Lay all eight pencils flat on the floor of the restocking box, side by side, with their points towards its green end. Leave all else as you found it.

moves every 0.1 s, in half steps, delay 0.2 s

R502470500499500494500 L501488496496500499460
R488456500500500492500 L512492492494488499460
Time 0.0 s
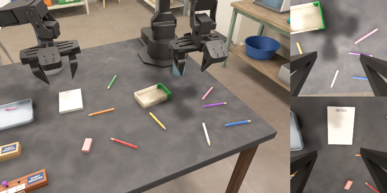C538 R434598393499600500594501533066 L531596398500600501594500533066

R466432497499500487500 L530494486492472500460
R433406496499498485500 L546502483490446500500
R396386499 L562514484489418502500
R373388500 L568524486489396502460
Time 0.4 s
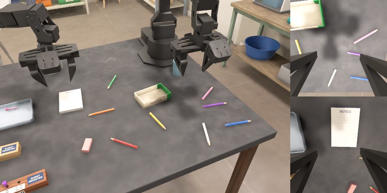C538 R432599394498600500594502533066 L533596398500600500591500540066

R369398504 L568534489491382502466
R385412505 L561544492493376503500
R411426504498500489500 L554554495493376503500
R440440502 L544562495494382501500
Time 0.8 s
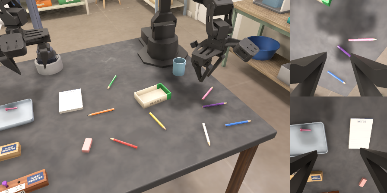C538 R411588394500600500594500534066 L544601396500600495548504588027

R465454501 L536568495494394499500
L525568497496416499500
L515560497498444500500
L508548500
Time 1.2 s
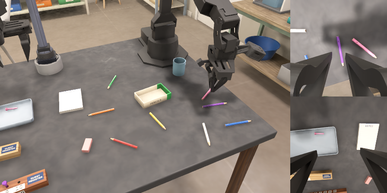C538 R404584395500600500594500534066 L550611395503600494488507599020

L504530501500488500500
L504516503
hold
L504502501498498500500
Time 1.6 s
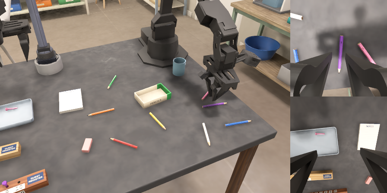C538 R404584395500600500594500534066 L550617394504600494476507597020

hold
L502500500
L502506502
L505522505500500500500
L507536507
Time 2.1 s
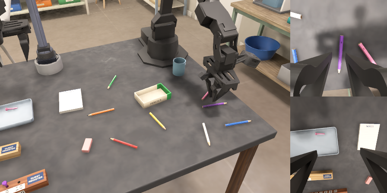C538 R404584395500600500594500534066 L550618395504600494476507597020

L507544507502500500500
L503540505
L504530503
L502518500
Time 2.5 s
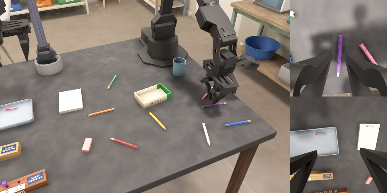C538 R404584395500600500594500534066 L551622395504600494476507597020

hold
hold
hold
L502500500500500500479
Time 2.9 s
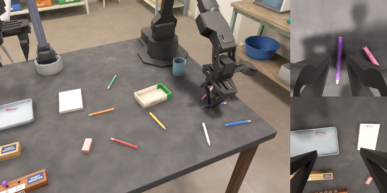C538 R404584395500600500594500534066 L551626395504600495476506597020

hold
hold
hold
hold
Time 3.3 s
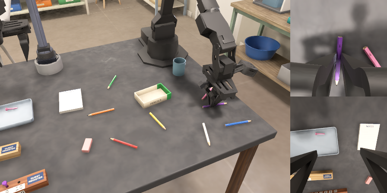C538 R404584395500600500594500534066 L551626395504600495476506597006

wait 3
L501456494495498497500
L494416489491496496500
L460396496490490498500
L420394500488484500500
L376418505489478502500
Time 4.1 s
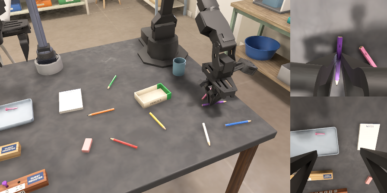C538 R404584395500600500594500534066 L550623396503600496474505596005

L344448513493474505500
L325466515494472507500
L321476514494474507500
L334484515494478507500
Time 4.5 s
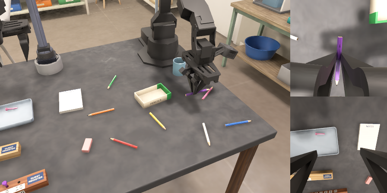C538 R404584395500600500594500534066 L532613397502600494460507592005

L356494515495484505500
L393510513495490503500
L429524510498496502500
L460522506
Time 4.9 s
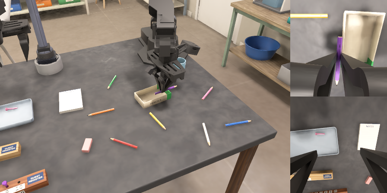C538 R404584395500600500594500534066 L507614400500600495448505585005

L481518504500500500500
hold
hold
hold
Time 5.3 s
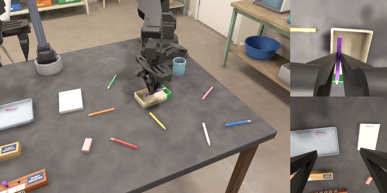C538 R404584395500600500594500534066 L500617401500600494447505585005

hold
L498514502495500497500
L497526504489502494500
L495534505489502494500
L495534503
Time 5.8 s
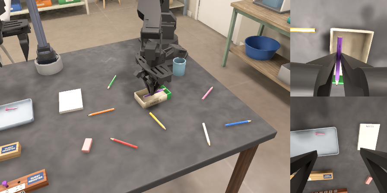C538 R404584395500600500594500534066 L500618401500600493446506584005

L495528503
L498522502
L498514502
hold
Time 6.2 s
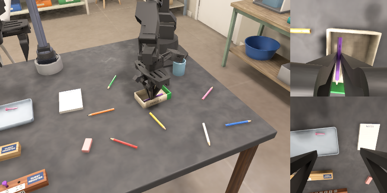C538 R404584395500600500594500534066 L500623401503599489447511584005

hold
hold
L498502500498500500510
L500502500498500500504
hold
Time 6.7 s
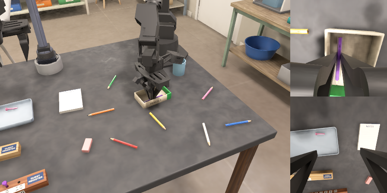C538 R404584395500600500594500534066 L500624401503599489447511584005

hold
hold
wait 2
L498456491496502501500
L498418479492508500512
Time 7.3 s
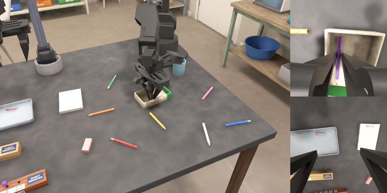C538 R404584395500600500594500534066 L500624401503599488447511584009

L502398460490538500500
L506398440488572498500
L512432433493606494500
L515460429500624492500
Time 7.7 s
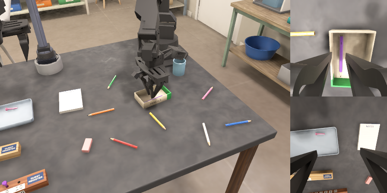C538 R404584395500600500594500534066 L500616399502599488463511592021

L513482427502634488500
L511496429505634487500
L511500429503628486500
L510506431503614486500
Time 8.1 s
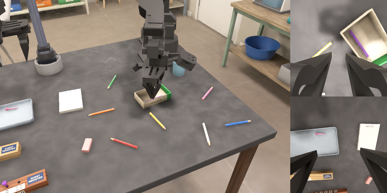C538 R404584395500600500594500534066 L502612389499599489536510593021

L508516440500584490500
L508522453499554494500
L505518466497528495500
L505508476
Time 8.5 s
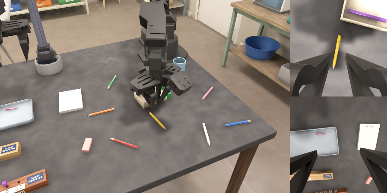C538 R404584395500600500594500534066 L503615381500600492579505561021

hold
hold
hold
L499512496498502502500
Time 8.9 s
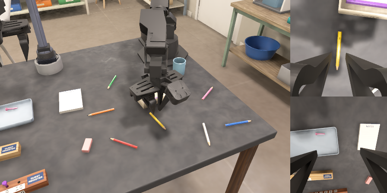C538 R404584395500600500594500534066 L503617379501600492582504557021

L495530503500502500500
L494544507502502500500
L496546509
L495536505
L498524502
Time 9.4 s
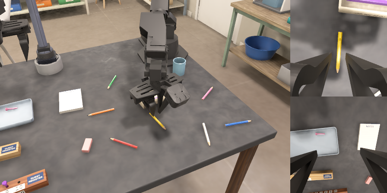C538 R404584395500600500594500534066 L503622380501600493582504556021

hold
hold
hold
L498500500500500502479
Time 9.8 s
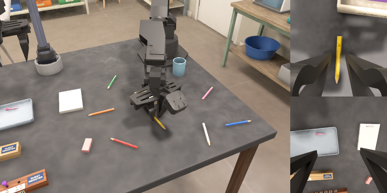C538 R404584395500600500594500534066 L503626380500600493583503556021

hold
hold
hold
hold
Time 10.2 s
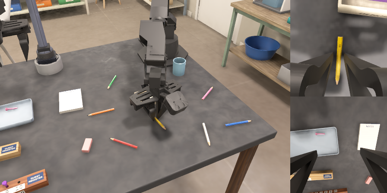C538 R404584395500600500594500534066 L503626380500600493582504556012

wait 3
L502452492494500501500
L500404488489496502500
L500356492487472503500
L496320497484442507500
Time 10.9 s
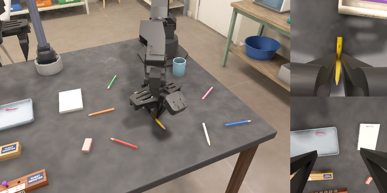C538 R404584395500600500594500534066 L503625381500600494583503556005

L492322517486412509500
L490344541490396510500
L483388572494388511500
L482436598498386512500
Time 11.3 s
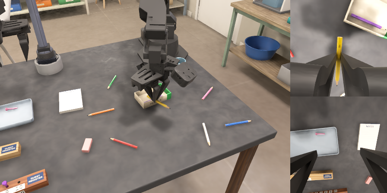C538 R404584395500600500594500534066 L502606383500600493559506581005

L482492609500384512500
L484532599498388512500
L487568571498398510500
L491590545498412508500
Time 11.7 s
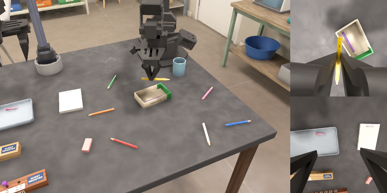C538 R404584395500600500594500534066 L500600398499600494489506599005

L495586525499438506500
L495574513499462504500
L497552505
L498530502
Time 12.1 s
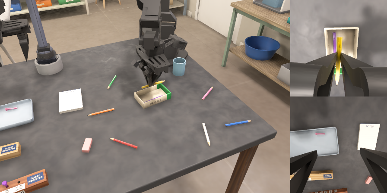C538 R404584395500600500594500534066 L499612404499600493452505587005

L498514500500498500500
hold
hold
hold
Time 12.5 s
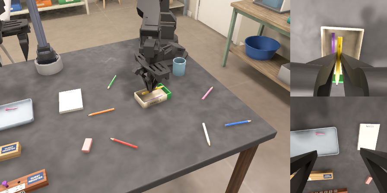C538 R404584395500600500594500534066 L499617404499600494448505585005

L496514499495500495500
L493528496489500492500
L492536498489502492500
L496536497
L502524490495502497500
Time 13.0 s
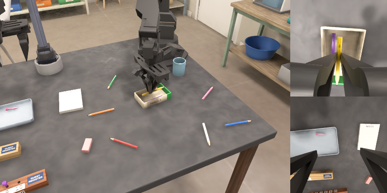C538 R404584395500600500594500534066 L499619404501600492447507584005

L506512481
L506504479496500499500
L507498475
L505494476
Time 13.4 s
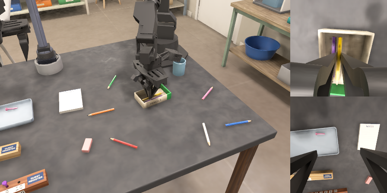C538 R404584395500600500594500534066 L498623403503599489448511585005

L504494480
hold
hold
L500492488496500501510
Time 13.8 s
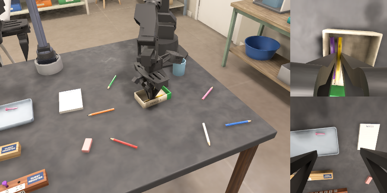C538 R404584395500600500594500534066 L499624402503599489448511585005

L499492487496500501504
hold
hold
hold
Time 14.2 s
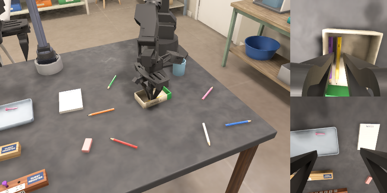C538 R404584395500600500594500534066 L500624402503599489448511585014

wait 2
L499462487494500501500
L495432487491500502512
L471410480491502502500
L441402469491504504500
L400428461497510505500
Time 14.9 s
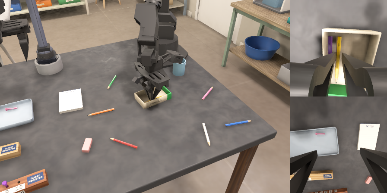C538 R404584395500600500594500534066 L500623402504599490448511585011

L367458454501516506500
L343480449505520507500
L335496448507520507500
L343504449505518507500
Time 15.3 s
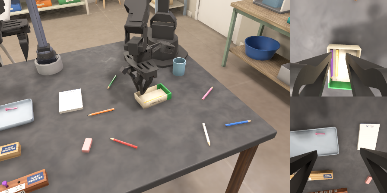C538 R404584395500600500594500534066 L488612397501599489451510586021

L362512455503516507500
L397520464
L432522474
L463514482
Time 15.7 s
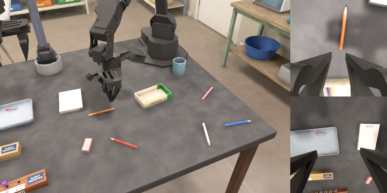C538 R404584395500600500594500534066 L465614390497600493459506591021

L478504487
hold
hold
hold
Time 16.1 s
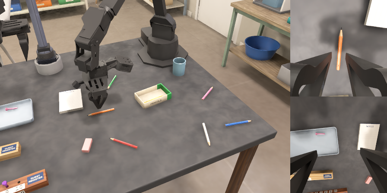C538 R404584395500600500594500534066 L457618388497600494462504592021

hold
L507492497495502505500
L522498502493502505500
L531522508495500503500
L531536510498498502500
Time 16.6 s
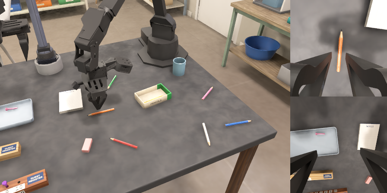C538 R404584395500600500594500534066 L457619388496600494462504593021

L517528506498500502500
L510516502
hold
hold
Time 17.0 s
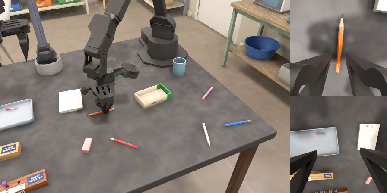C538 R404584395500600500594500534066 L462625390496600494462504593021

hold
L500500498500498500479
hold
hold
L500500500
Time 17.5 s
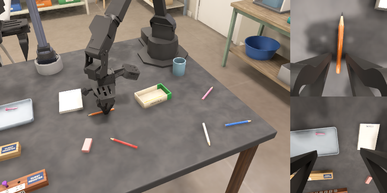C538 R404584395500600500594500534066 L462626390496600494462504593017

L500500500500500500500
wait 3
L501458494494516501500
L506418493489536502500
L522400501488572498500
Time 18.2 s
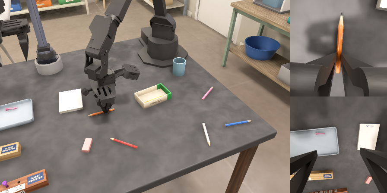C538 R404584395500600500594500534066 L462626390497600494462504593005

L541392508487604495500
L556412518487626493500
L566436526490636490500
L566456526490640490500
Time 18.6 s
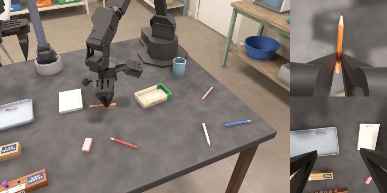C538 R404584395500600500594500534066 L465618391497600493495506600005

L564468525490640490500
L562474525488640489500
L562476525488640489500
L562478527488640489500
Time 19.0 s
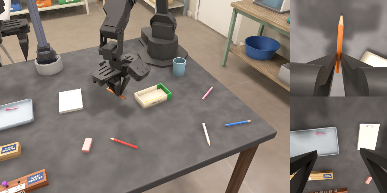C538 R404584395500600500594500534066 L476613396498600494575506566005

L561480529488642489500
L565482532490642490500
L567484532490640490500
L570488535490630490500
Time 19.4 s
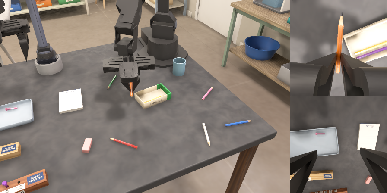C538 R404584395500600500594500534066 L484613400498600493600502500005

L568494535491616492500
L557504528491584494500
L543512519493552496500
L528516514496526499500
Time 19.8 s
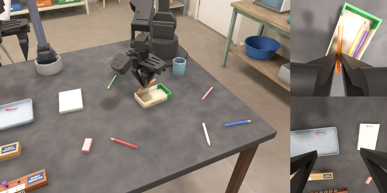C538 R404584395500600500594500534066 L496614407499600493567495426005

L515514507498510500500
L507508504
hold
hold
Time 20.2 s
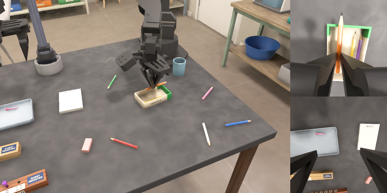C538 R404584395500600500594500534066 L500617409499600493553494416005

L502500500500500500500
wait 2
L486500489502500502500
L471500480505500505500
L461506473507502507500
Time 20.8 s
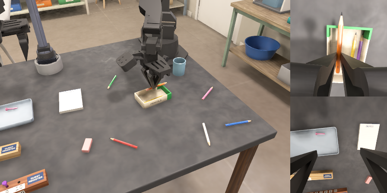C538 R404584395500600500594500534066 L500618410499600492553494416005

L461512472507502507500
L472518478
L483522482
L492522490
